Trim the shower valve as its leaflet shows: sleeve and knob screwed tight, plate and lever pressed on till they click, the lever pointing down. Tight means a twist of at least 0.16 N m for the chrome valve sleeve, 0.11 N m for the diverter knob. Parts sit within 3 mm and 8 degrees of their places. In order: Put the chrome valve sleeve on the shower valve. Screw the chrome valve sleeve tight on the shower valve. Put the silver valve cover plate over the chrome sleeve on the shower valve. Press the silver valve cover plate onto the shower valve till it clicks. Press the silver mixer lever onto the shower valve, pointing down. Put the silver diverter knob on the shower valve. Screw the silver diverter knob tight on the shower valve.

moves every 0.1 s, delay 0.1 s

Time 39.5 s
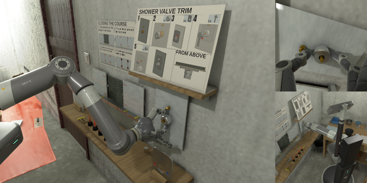C522 R535619454576501565520595476057t500459676i530625657m500539678r470625657e420554449

R500501500461500466500
R500500500461500466500
R500500500464501468500
R500501500478501480500
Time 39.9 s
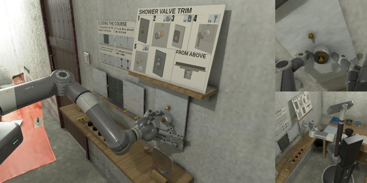C522 R535619454575501566559543432057t500459676i530625657m500539678r470625657e412572460

R500501499493500493500
R500501498
hold
hold
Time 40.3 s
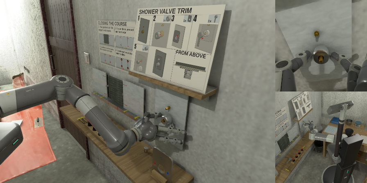C522 R535619454575500566563526427057t500459676i530625657m500539678r470625657e410579462

hold
R501500499
R501500499
hold
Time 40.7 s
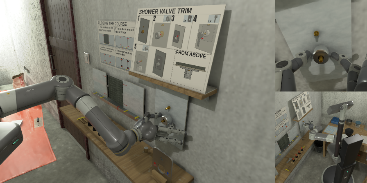C522 R535619454576500566563527427057t500459676i530625657m500539678r470625657e410579462

hold
Rt500504500m500495500e499504501
R500500500501501500500t500505500m500494500
R500500500t500505500e496511502
Rt500505500m500494500e495512503
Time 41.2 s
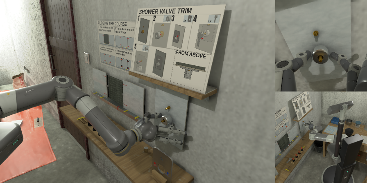C522 R535619454576500565563527427052t500461676i530625657m500536678r470625657e409580462

R500500500501499501500t500505500m500494500
Rt500500499m500494500
R500501499502500502500t500504499m500493498r500499501
R500500500505500505500t500513497i500496503m500482494r500494505
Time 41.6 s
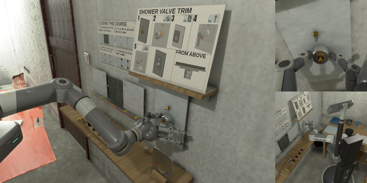C522 R535619454576500565563529428044t500464676i530625657m500531679r470625657e409582463

R500500500519500516500t500521494i500493506m500472489r500493506
R499500500533500528500t500523493i500493506m500469488r500492506
R499500499539500534500t500523493i500492506m500468487r500492506
R499500499540500535500i500492506r500492506
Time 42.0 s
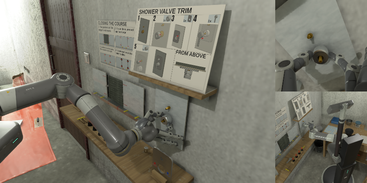C522 R535619454576500565551562440041t500466676i530619662m500530678r470618662e412573460

R499500499541500535500i500492506r500492505
R499499499540500534500i500492505r500492505
R499499499538500533500i500492505m500467487r500492505e515465470
R499498499537499532500i500494504r500492505
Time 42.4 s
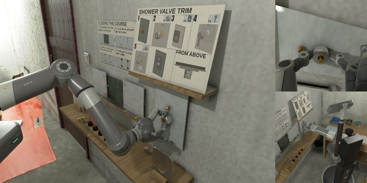C522 R535620454576499565506600494041t500466675i530610669m500530678r470608669e419556451

R499498499538499533500i500493504r500492505
R500498499539499534500t500521493i500495503r500492504
R500498499540500534500i500498501
R500498499540500534500i500498501
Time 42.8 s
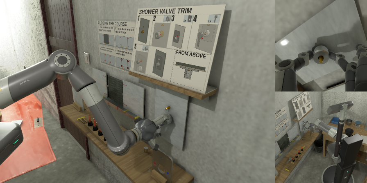C522 R535620454576500565458576549041t500467675i530601674m500530678r470599674e426544437

R500497499540499534500r500497501
R500497498540499534500
R500497498540500534500
R500497498540500534500
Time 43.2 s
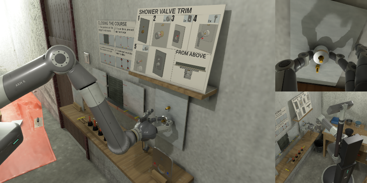C522 R535620455576500565435505576041t500467675i530600674m500531678r470595676e431537422

R501497498540499534500e507492471
R501498497540499534500
R501498497540500534500
R501498497540500534500
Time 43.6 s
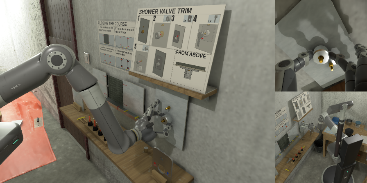C522 R535620455576500565453431555041t500467675i530600675m500530678r470594676e434533409

R501498497541500534500
R501499497541500534500e505501470
R501499497540500535500
R501500497540500535500
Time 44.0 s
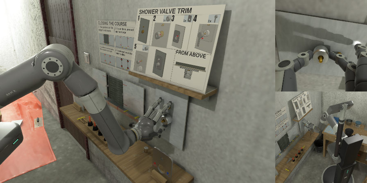C522 R535619455576500565501400498041t500466675i530600675m500530678r470594676e437533395

R501501497541500534500
R501501497541500534500
R501501497541500534500e504509470
R501501497540499534500
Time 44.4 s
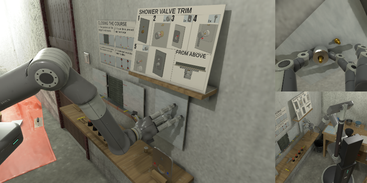C522 R535619455576500565548433443041t500466675i530600675m500530678r470594676e439535381

R500501498540499534500
R500501498539500534500
R500501498527500523500
hold
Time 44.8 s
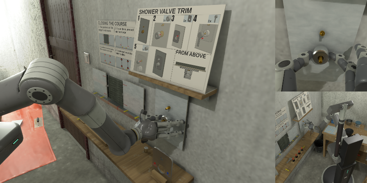C522 R536619455576500565565508424041t500466675i530600675m500530678r470594676e440540367

hold
Rt500519495i500499500m500472490
Rt500508498m500488497
R499501499498500499500t500499500i500501500m500501500
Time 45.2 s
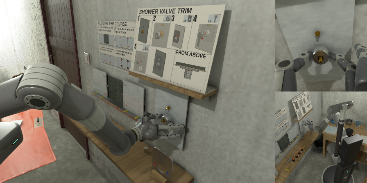C522 R536619455576500565564519425041t500466675i530599675m500530678r470594676e440542365

R499501499494500495500t500498500i500501500m500502500
R500501499481500484500t500497500m500503500e500492518
R500501500467500472500t500497500m500503500
R500500501460500466500t500495500i500510494m500507500r500513494
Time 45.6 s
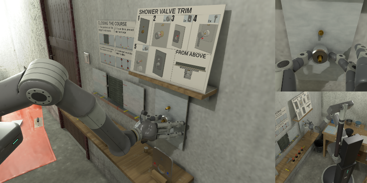C522 R535619454576500565565492424047t500462676i530600675m500532678r470594676e440540369

R500500500459500466500t500494500i500514491r500517491
R500500500459500466500t500498500i500514491r500517490
R500500501459500466500i500512491r500516489e496492534
R500500501459501466500i500511491r500514489
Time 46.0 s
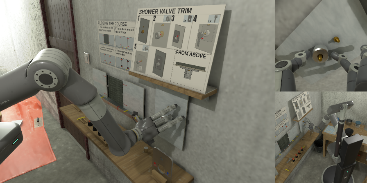C522 R535620454575500566540421454057t500458676i530614666m500538678r470611667e439535382

R500500500460501466500i500509492r500511492
R500500500460500466500r500506495
R500500500460500466500i500503497e494498533
R500500500460501466500r500501499
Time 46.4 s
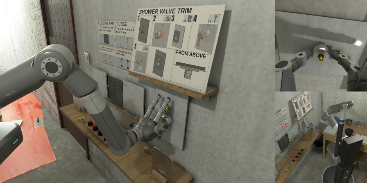C522 R536619454575500566489401512057t500458676i530623658m500539678r470624658e437533396

R500499501460501466500
R500500500460501465500i500501500
R500500500460501465500
R500500500460501466500e491506533
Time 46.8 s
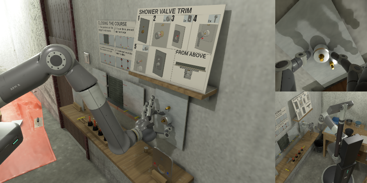C522 R535619454576500565445445563057t500458676i530625656m500539678r470625657e434534410

R500500500460501466500
R500500500460500466500
R500500500460500466500
R500501500460501465500
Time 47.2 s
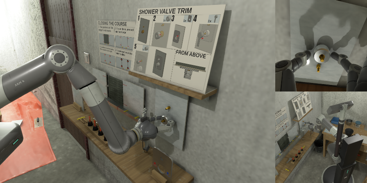C522 R536619454575500566436523573057t500459676i530625657m500539678r470625657e430537424

R500500501460501465500e488518535
R500500500460501466500
R499500500460501466500
R500500500461500465500
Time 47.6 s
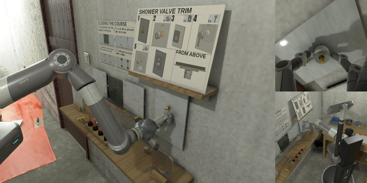C522 R536619454576501565468587536057t500459676i530625657m500539678r470625657e425544438

R500500500461500465500
R500501500460500465500
R500500500460501465500
R500500500461501466500
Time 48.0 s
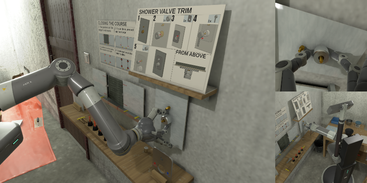C522 R536619454575501566520595476057t500459676i530625657m500539678r470625657e419556451

R500500500461500466500
R500500500460500465500
R500501500463500468500
R499501500478500480500
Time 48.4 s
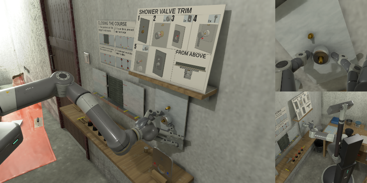C522 R536619455575501566559542431057t500459676i530625657m500539678r470625657e412574460

hold
R500500498501501499500
hold
R500500500t500504500m500496500
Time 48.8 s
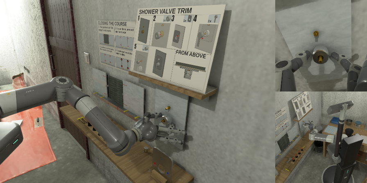C522 R535619454576500565563526427057t500459676i530625657m500539678r470625657e409581463

Rt500505500m500495500
Rm500495500
R500500500501500501500t500505500m500495500
Rt500505500m500495500
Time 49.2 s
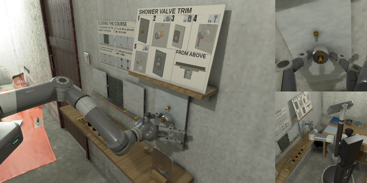C522 R535619454576500565563527427048t500462676i530625657m500534678r470625657e409580463

Rt500505500m500495500
R500500500501500501500t500503500m500495499
R500500500502500502500t500511497i500497503m500483495r500495505
R500500499505500505500t500518494i500493506m500471489r500493506
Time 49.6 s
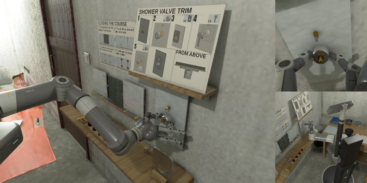C522 R535619455576500565562529427044t500465676i530625657m500532678r470625657e409580463

R500500499519500516500t500521493i500492507m500468488r500493506
R500500499533500528500t500522493i500492506m500467488r500492506
R500500499540500534500i500492506r500492506
R500500499541500535500i500492506m500468488r500492506
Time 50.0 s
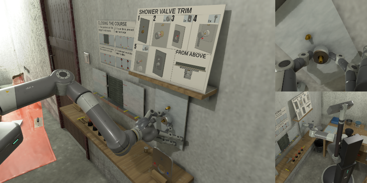C522 R536620455576500565547569445041t500466675i530616665m500530678r470616664e413571459

R500499499540500534500i500492505r500492505
R500499499540500534500i500492505r500492505
R500499499540499535500i500496503r500493504
R500498499540499535500i500494503r500492504
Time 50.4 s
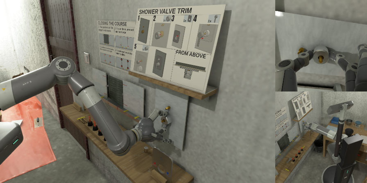C522 R536620455576499565499600502040t500467675i530606671m500530678r470606671e420554449

R500498499540500534500i500496502
R500498499540500534500i500501499r500494503e511479472
R500498499540499534500t500520494r500494503
R500498499540499534500
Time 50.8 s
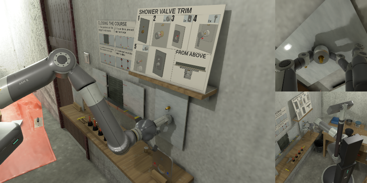C522 R536620455576500565452567557040t500467675i530600675m500531678r470598675e426543436

R500498498540500535500
R500498498540500535500
R500498498540500534500
R500498498540499534500
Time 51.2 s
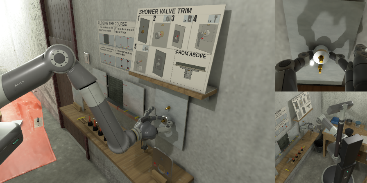C522 R535620455576500565436491576040t500467675i530603674m500531678r470595676e431536422

R501498498540499534500e507493471
R501498498541500534500
R501498498541500534500
R501499497540500534500
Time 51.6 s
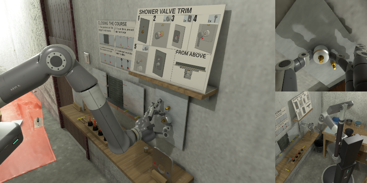C522 R535620455576500565460421546040t500467675i530603674m500531678r470595676e435534408

R501499497540500534500
R501499497541500535500e505501470
R501499497541499534500
R501500497541499534500
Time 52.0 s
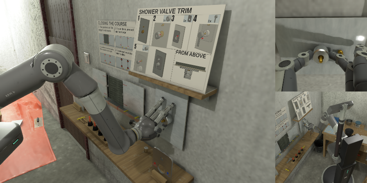C522 R535619455576500565511401488040t500466676i530603674m500530678r470595677e437533395

R501500498540500534500
R501500498540500535500e503506471
R501501498541500535500
R501501498541500534500
